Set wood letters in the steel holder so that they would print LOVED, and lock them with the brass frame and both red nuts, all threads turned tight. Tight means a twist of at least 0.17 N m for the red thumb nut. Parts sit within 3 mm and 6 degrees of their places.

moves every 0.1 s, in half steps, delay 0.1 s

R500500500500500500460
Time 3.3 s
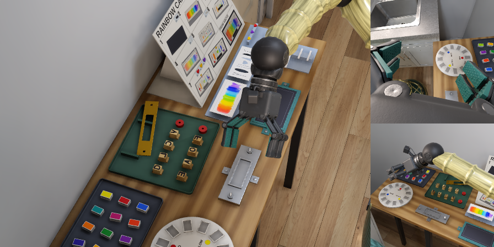C550 R531789469479563426422535552112e605782610

R495504504501500502460
R490510511502498504460
R478522525505496506460
R465536540509492509460
R452548555512490512500
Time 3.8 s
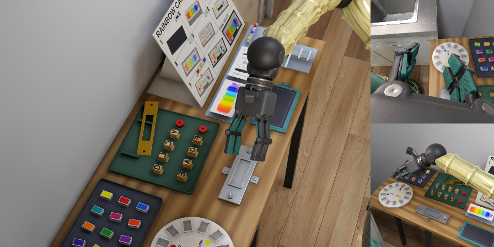C550 R525795476478566428418528550039e605786612

R441560568516488515500
R437566575516488515500
R437570575517488512500
R436570573518486511500
R438568572518486511500
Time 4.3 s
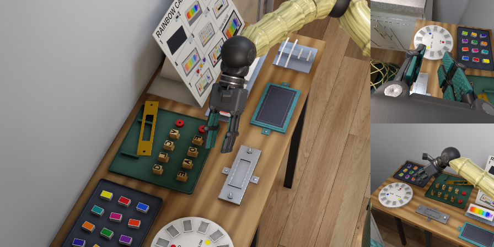C550 R508813496478573436410510542037e604798615

R438572572518486510500
R440574571519486507500
R446570564517488503500
R453560552514490502500
R466544537512492501500
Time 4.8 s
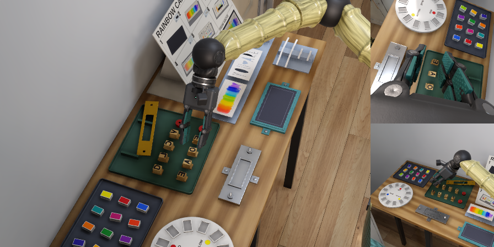C550 R495830513482580443405502532037e600806615

R478528525507494501500
R491514513504498500500
R497504503
hold
hold
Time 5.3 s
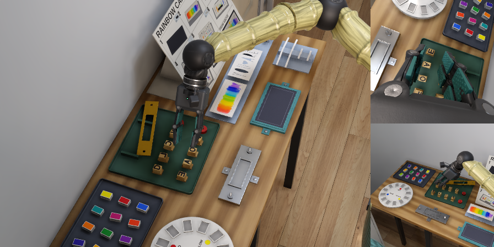C550 R492835516483582446405500530037e599807614

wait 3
R499498498
hold
hold
R499502498
R491508500
R480516500
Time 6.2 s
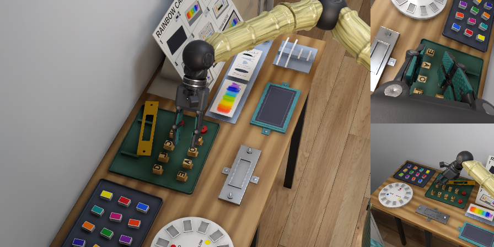C550 R491835516483582446405500530037e598807614

R461532502
R445544505
R439552506501498502500
R442550502
R457536502
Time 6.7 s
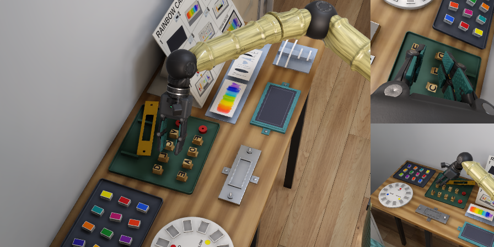C550 R478846517484582446404500529037e590813608

R472522502
R487508501
hold
hold
hold
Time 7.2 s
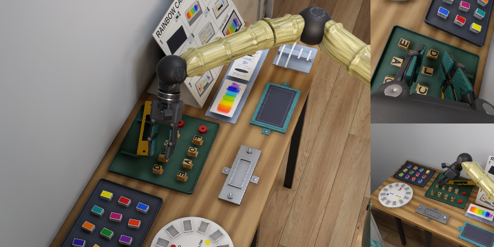C550 R474849518483582446404500529037e588815606

R499516503
R497530503e498526501
R498536501e498528501
R500530500e501516502
R502516499
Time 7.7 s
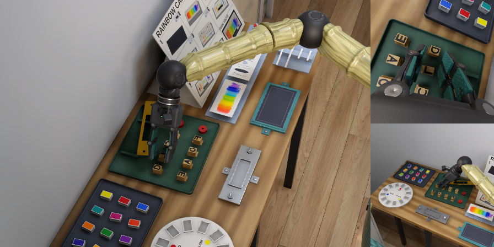C550 R474856518483582446404500529037e588819607

hold
hold
R500500500500500500477
hold
hold
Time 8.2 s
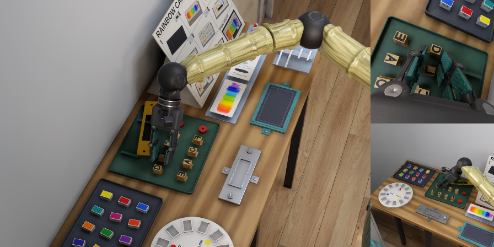C550 R474857518483582446404499529022e588820607

hold
R499500498
hold
R500500500500500500490
R500500500
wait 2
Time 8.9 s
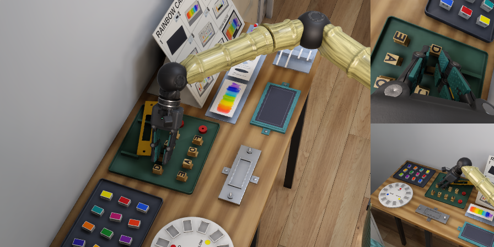C550 R474857518483582446404499529021e588820607

hold
R500484500
R502468499
R510456498
R524454496
R555470495500502500500
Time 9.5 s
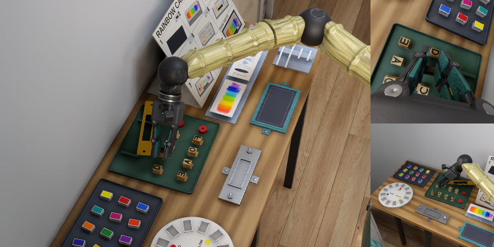C550 R477848518483582446404499529021e589815608

R584490492499504498500
R599500490499504498500
R603502490499504498500
R602504489
R603504490500502500500
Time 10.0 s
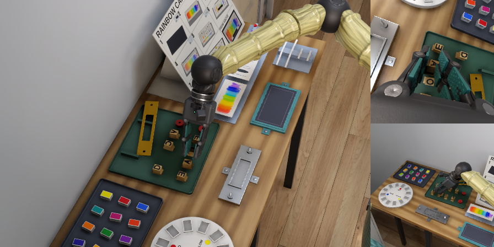C550 R504848515480582447406499533021e606813619

R603504491500504500500e567500536
R602504489499504498500e566504534
R598504489499504498500
R588506491499504498500
R558516493
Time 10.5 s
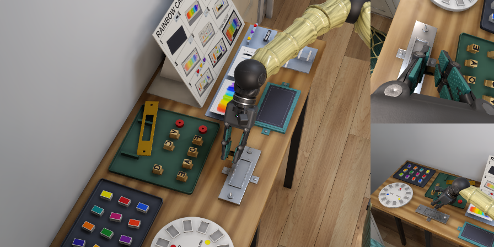C550 R528849512478582447407499538021e624812628

R527524497
R508518499
R502506499
hold
hold
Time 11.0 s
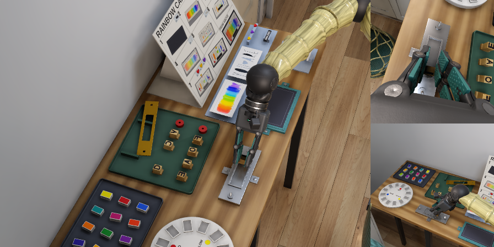C550 R532852512478582447407500537021e627813629

hold
hold
R502504499
R503512501
R503512501501500502500
R501510502
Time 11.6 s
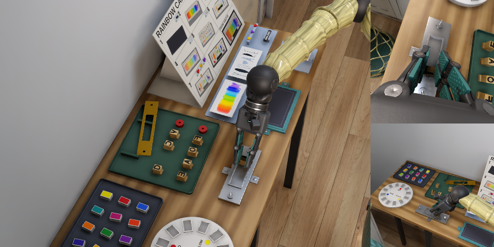C550 R533854512478582447407499537021e627814629

hold
hold
R500502500502500499515
hold
hold
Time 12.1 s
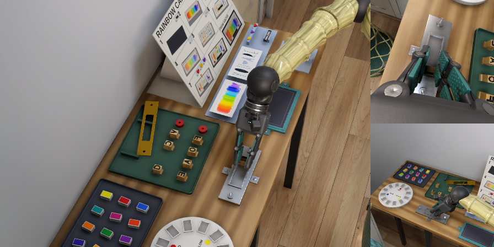C550 R533855512478583448407499537037e627814629

hold
R501496497
R499486498
R497472499
R484464503
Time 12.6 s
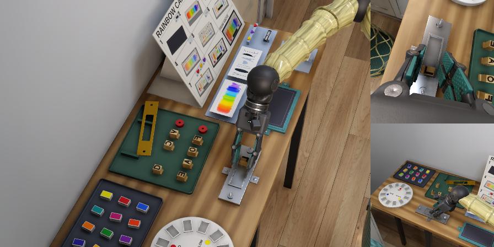C550 R532851512478582448407499537036e627812629

R467466509500498500500
R441482516502496499500e462502484
R418498522502494499500
R407508522502494499500
R405508523502494499500
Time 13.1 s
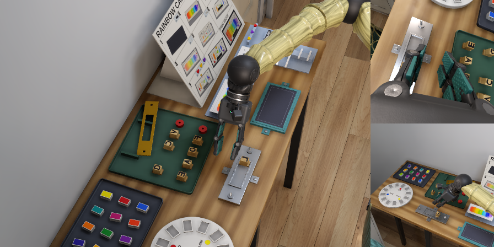C550 R515848517481583448406500534036e616812624

R409506522502494499500
R413506522503496501500
R435506516503498501500
R460502509503498501500
R483500506
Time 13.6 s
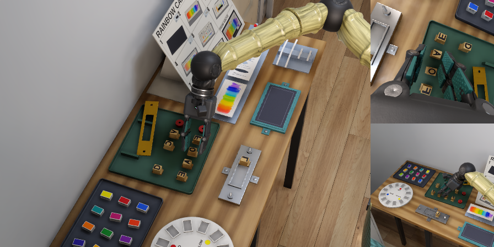C550 R495849522484584448404500529036e604813618

hold
hold
hold
R499516498
R497530499e498520501
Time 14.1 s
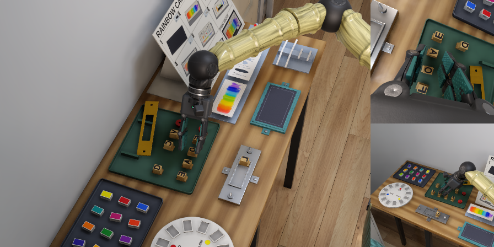C550 R495852522484584449404499529036e604813618

R497536499e498524501
R500530500e501516502
R502518499e503510503
hold
hold
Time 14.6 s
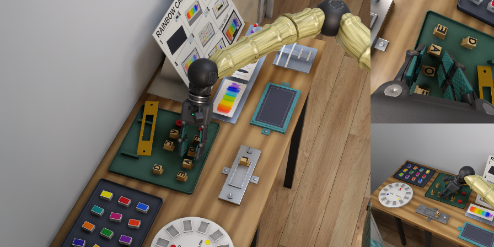C550 R495857523484584449404499529036e604818618

R499498498500500500477
hold
hold
R500500500
hold
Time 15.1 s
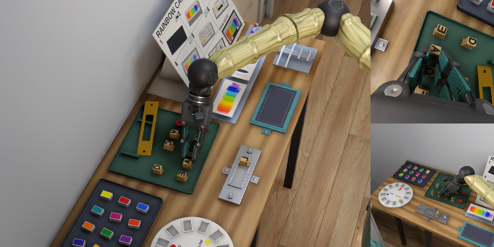C550 R495857522483584449404499529021e604817618

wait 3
R500486500
R502470499
R507456497
R516454491499502498500
R542468481500504500500
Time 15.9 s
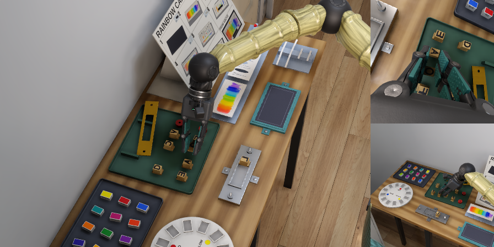C550 R497849522483584449405500530021e604813618

R569484469500504500500
R586494463500506500500
R590498461499506498500e540490519
R592500461499504498500e540494519
R587500460499504498500e537494518
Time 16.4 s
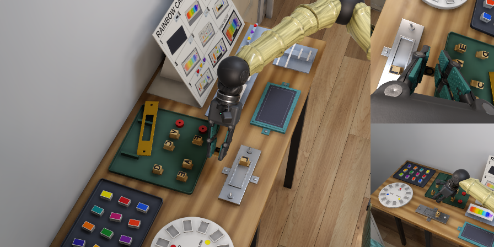C550 R521847511480584450407499536021e615809624

R571508468499504498500
R551518477500504500500
R526526488
R507528497
R500518500
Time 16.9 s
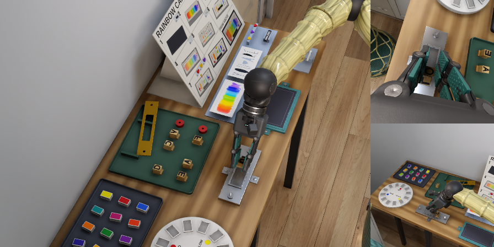C550 R530852507479584450407500538021e620810626

hold
hold
hold
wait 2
R501504502
R502508504
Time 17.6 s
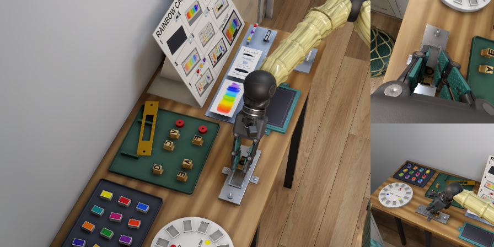C550 R530853507479584450407499538021e620810626

R502510504
R501510502
R501508502
R501506502
hold
